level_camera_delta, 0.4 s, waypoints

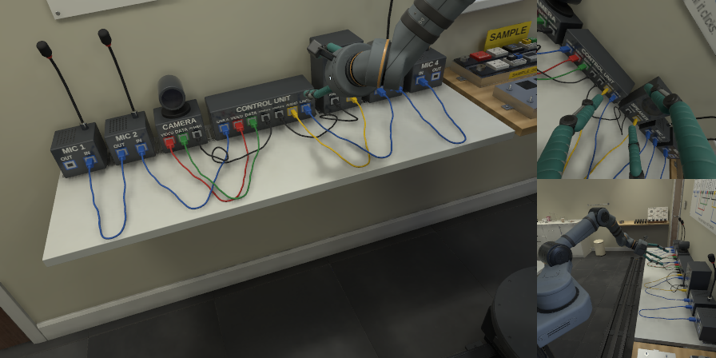R 83 433 898, -28 45 85, -15 -89 43, 90. Base. Camera 1389, -7 63 78, 99 11 0

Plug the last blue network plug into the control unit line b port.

done
